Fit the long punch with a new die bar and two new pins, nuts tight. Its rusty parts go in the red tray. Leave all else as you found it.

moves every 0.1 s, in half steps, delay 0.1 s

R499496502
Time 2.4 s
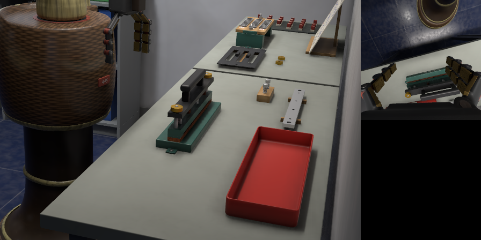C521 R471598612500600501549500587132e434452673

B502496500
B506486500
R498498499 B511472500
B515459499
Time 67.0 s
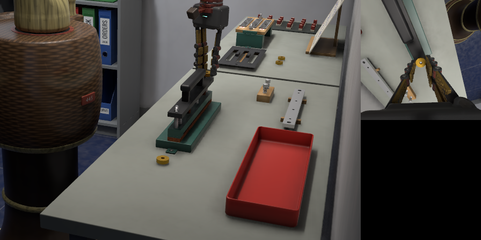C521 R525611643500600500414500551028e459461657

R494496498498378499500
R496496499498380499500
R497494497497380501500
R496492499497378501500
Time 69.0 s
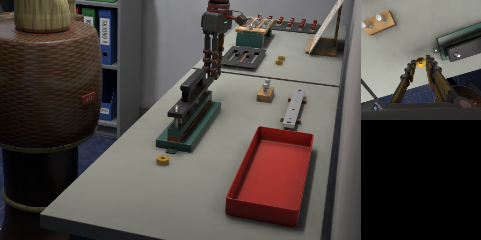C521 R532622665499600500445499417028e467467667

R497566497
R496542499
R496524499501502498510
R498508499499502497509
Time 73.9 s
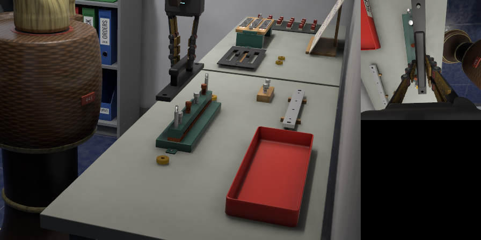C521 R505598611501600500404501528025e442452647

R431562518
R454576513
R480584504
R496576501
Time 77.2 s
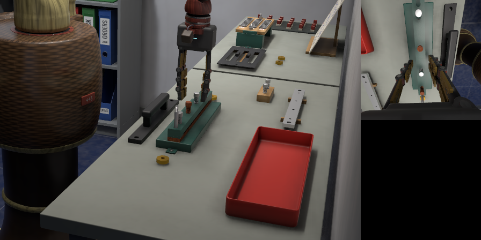C521 R515620608498600500404498528045e460466638

R496530501
R497512501
hold
hold
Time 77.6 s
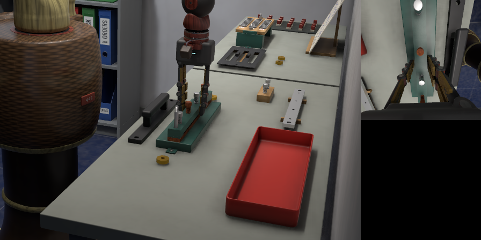C521 R515628608500600500404500528035e464471636

hold
R499482497
R498466499
R499442497501500498500
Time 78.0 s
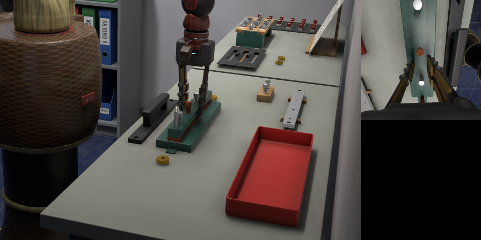C521 R515628608499600500404499528031e464471636

R496424499
R496414499
R503414499
R528434492
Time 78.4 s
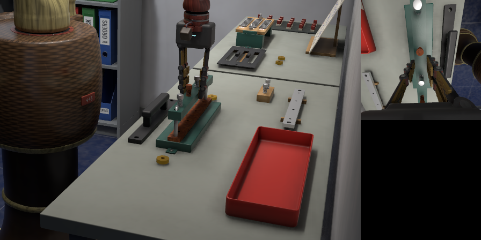C521 R515614608500600500404500528031e456463640

R553462483
R574502477
R581532475
R576550478
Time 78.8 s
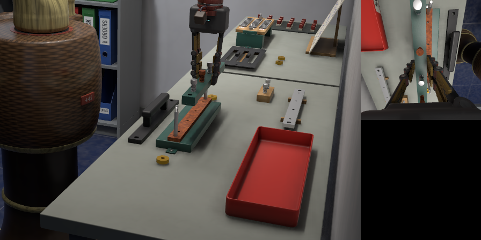C521 R525607605499600500404499528031e459463639

R564558482
R537570489
R513580493
R499572497
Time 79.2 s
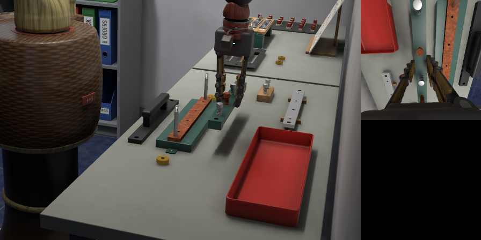C521 R539621601499600500404499528031e473476634

R496556501
R497534501
R497520501500500500514
R498506499
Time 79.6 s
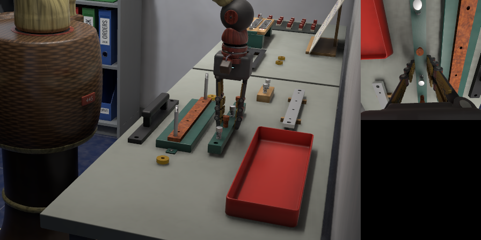C521 R539635601500600500404500528031e478484631

R496498499
hold
hold
Re514500496
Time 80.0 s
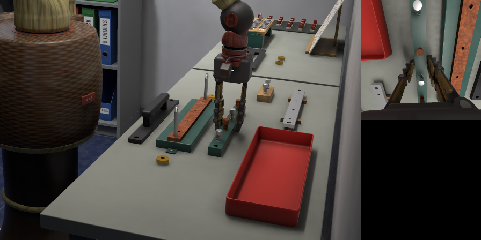C521 R539636601500600500404500528040e478485631

hold
hold
hold
hold
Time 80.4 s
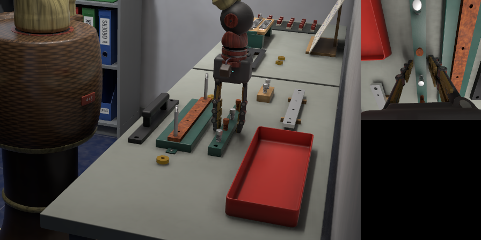C521 R539636601500600500404500528045e479485631

R498476499
R498452499
R496422501
R482414505500500500500
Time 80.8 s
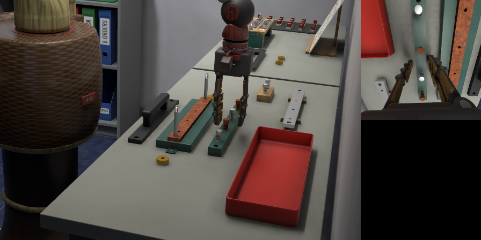C521 R539630601500600500404500528045e477482632

R455438511
R420478521
R402508526
R406522525
